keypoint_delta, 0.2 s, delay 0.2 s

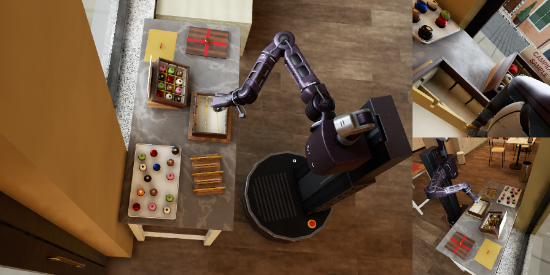R 181 1773 763, -7 100 4, -100 -7 7, 0, tips 12 32 104, 14 44 106, 5 37 59, -8 34 51, -18 33 46. Base. Camera 2683, 7 94 34, 100 -8 0

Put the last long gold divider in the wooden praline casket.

R501506511506499499497499502t501504499i501495498m500500500r500500500l500500500 B500500500
